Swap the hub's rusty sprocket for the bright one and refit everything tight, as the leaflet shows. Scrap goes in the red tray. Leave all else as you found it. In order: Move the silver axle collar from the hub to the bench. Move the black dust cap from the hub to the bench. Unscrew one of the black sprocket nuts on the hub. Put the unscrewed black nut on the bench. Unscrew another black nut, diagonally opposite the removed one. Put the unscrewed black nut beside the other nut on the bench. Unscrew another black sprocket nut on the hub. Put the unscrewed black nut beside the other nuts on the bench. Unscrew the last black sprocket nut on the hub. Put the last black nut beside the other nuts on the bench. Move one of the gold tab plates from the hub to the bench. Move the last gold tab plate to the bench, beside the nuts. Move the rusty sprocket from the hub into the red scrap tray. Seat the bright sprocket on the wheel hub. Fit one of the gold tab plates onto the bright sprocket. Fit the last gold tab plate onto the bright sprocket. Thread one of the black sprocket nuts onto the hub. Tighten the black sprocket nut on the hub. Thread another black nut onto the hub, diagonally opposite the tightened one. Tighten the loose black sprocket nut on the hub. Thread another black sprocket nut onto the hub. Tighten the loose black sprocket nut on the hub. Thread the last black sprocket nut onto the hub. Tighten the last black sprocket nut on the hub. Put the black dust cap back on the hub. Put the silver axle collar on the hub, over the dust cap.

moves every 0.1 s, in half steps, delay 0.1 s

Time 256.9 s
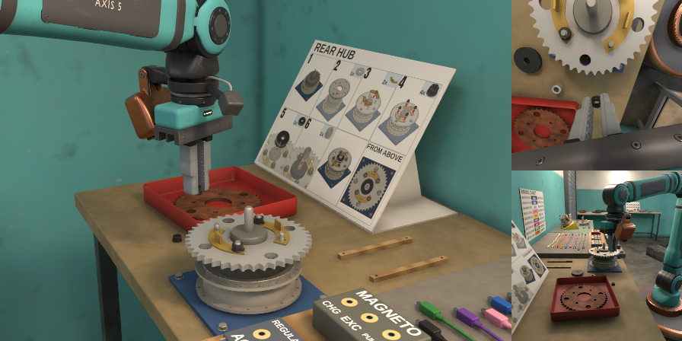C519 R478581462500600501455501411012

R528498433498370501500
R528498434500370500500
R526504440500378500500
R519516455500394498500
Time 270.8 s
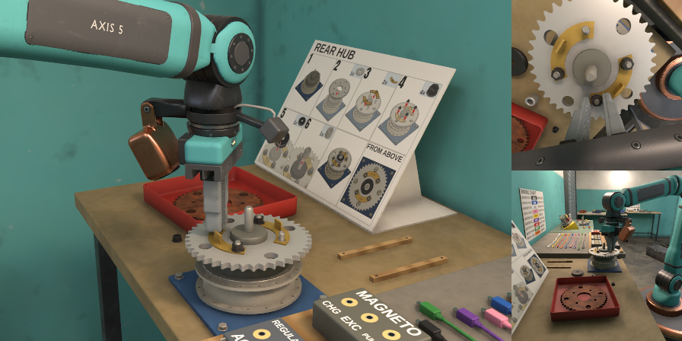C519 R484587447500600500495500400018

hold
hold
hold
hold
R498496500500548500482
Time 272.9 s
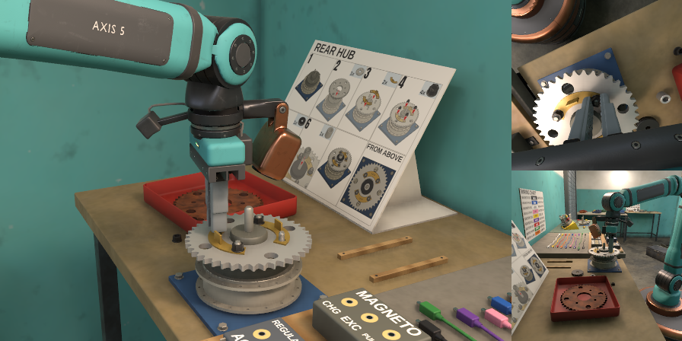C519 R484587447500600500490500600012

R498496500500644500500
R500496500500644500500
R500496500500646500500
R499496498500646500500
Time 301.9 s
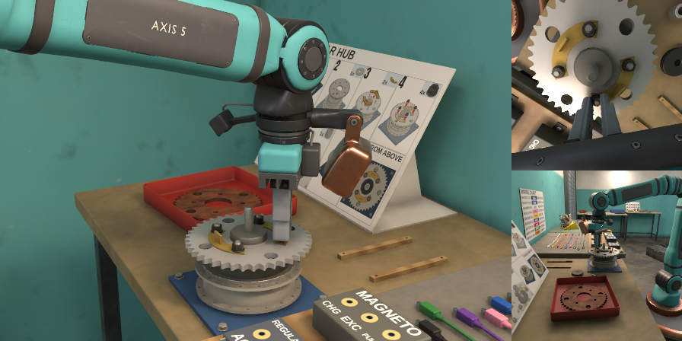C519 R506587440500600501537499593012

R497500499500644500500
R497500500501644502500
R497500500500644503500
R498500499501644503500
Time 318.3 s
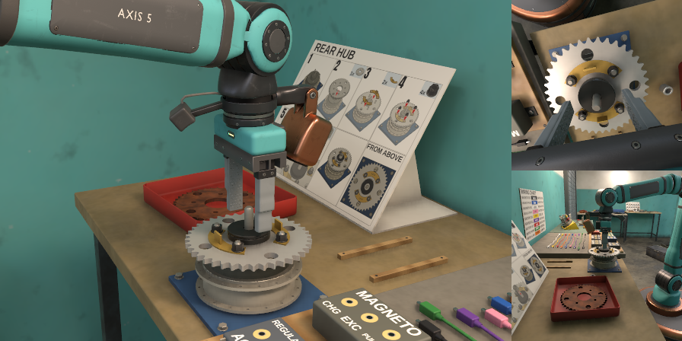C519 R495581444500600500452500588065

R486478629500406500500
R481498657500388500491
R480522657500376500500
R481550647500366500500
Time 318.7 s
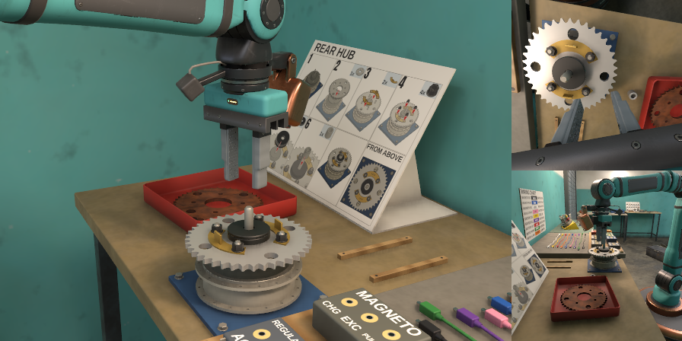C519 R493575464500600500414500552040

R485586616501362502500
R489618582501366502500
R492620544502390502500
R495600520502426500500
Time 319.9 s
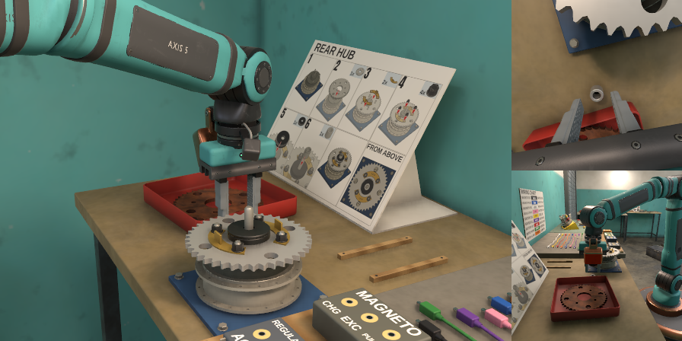C519 R491603484500600500411500454040

R498542499
R499530497
hold
R499502497
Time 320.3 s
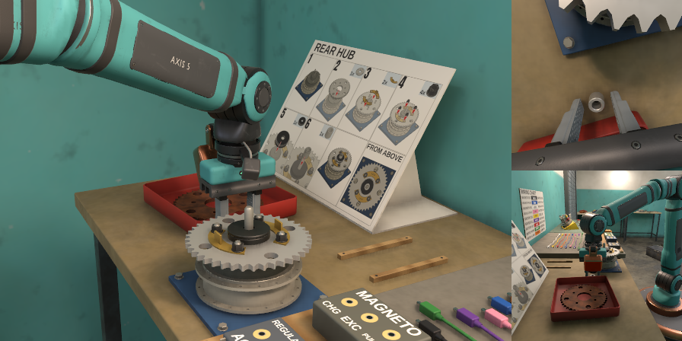C519 R491609484500600500411500454040

hold
R499496497500500500460
hold
hold
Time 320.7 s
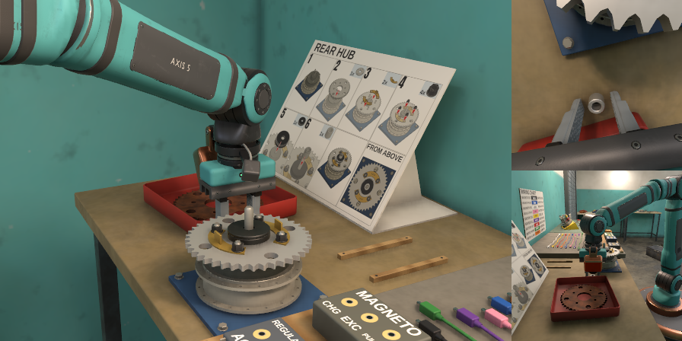C519 R491609484500600500411500454022

hold
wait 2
R498482499
R498462499
R499424497
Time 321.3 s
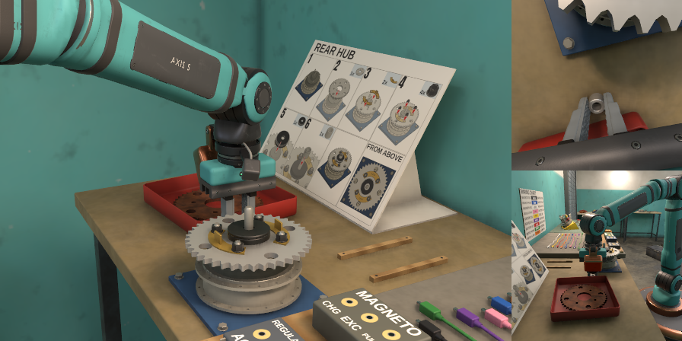C519 R491607485500600500411500454021

R500392496
R502368483
R502358465
R506370431
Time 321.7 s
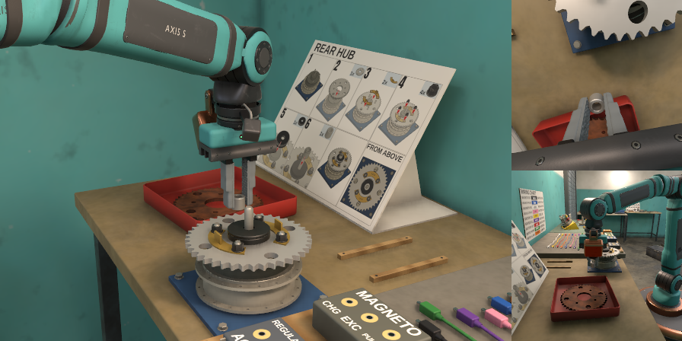C519 R491588483500600500411500454021

R509394401
R512430373
R516460357
R516482353
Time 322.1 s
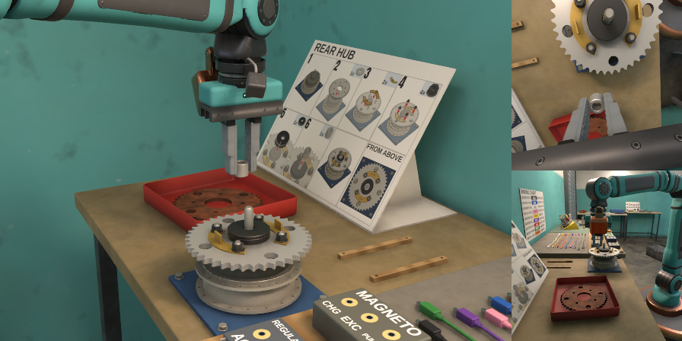C519 R493574464499600501411500454021

R516494362
R511506393
R506512427
R503512463
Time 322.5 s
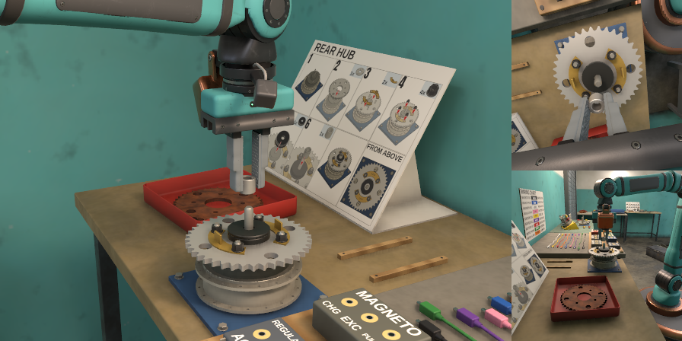C519 R495574445499600501411500454021

hold
hold
hold
R499506497
R499514497
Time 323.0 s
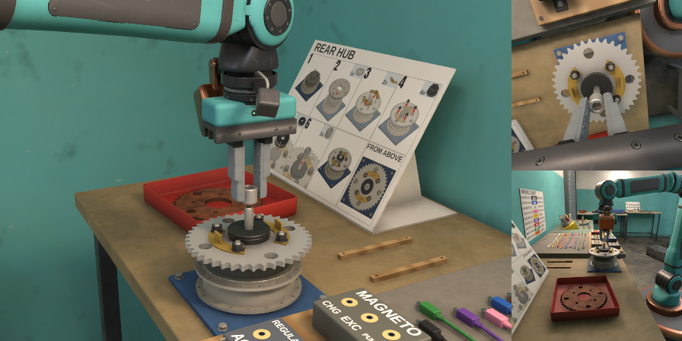C519 R495575444500600500411500454021

R499530497
R498540499
R496542498
R498534499
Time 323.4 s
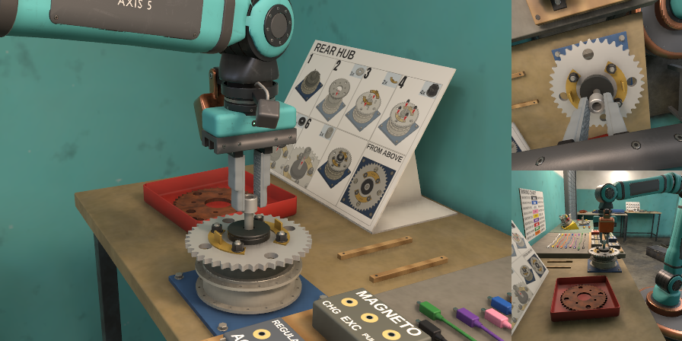C519 R495580443500600500411499454021

R498522499
R498510499
hold
hold
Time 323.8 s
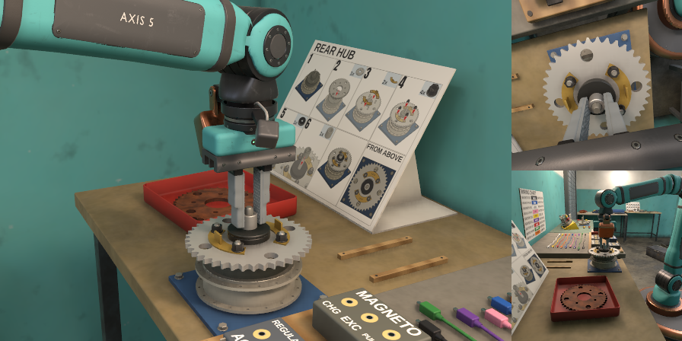C519 R495584443500600500411500454021

hold
R499498497500500500519
hold
hold
R498498499
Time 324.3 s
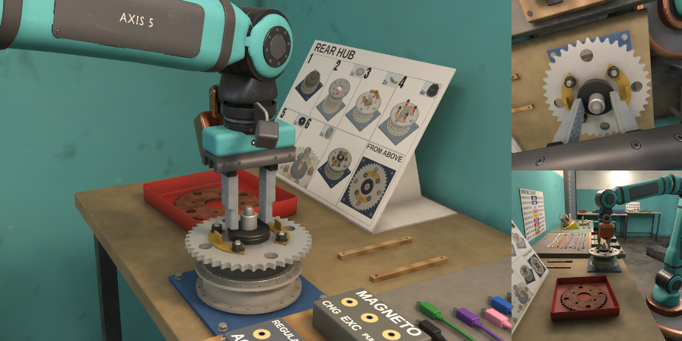C519 R495584443500600500411500454040

R498496499
R498484499
R498464499501500498508
R498430499
R499400497500500500524
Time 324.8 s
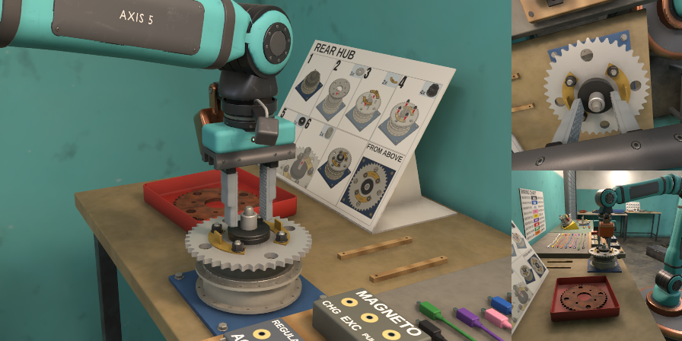C519 R495581443500600500411500454048

R499380497
R499376497500500500506
R498398499500500500500
R498424499
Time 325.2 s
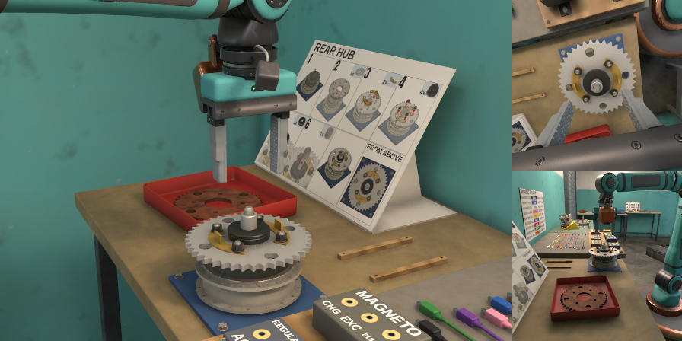C519 R495565443500600500411500454070

R498458499
hold
hold
hold
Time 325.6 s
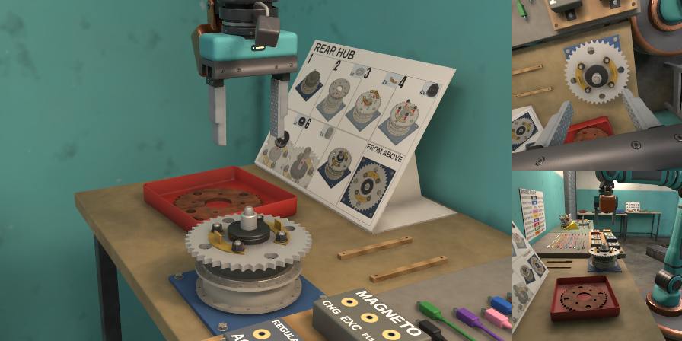C519 R495555443500600500411500454070

R499498497
hold
hold
hold
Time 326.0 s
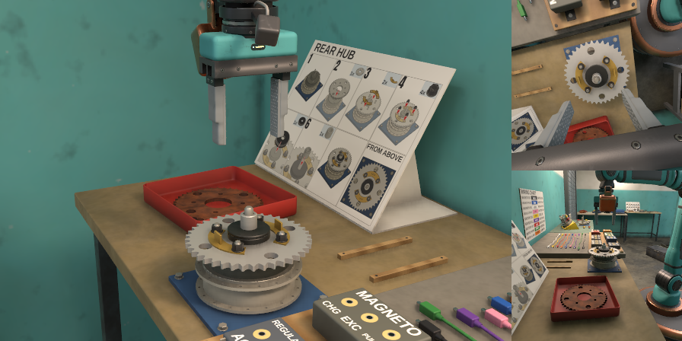C519 R495555443500600500411500454070

hold
hold
hold
hold
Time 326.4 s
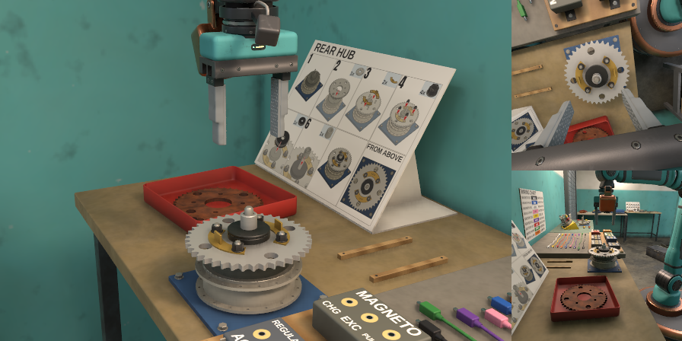C519 R495556443500600500411500454070

done
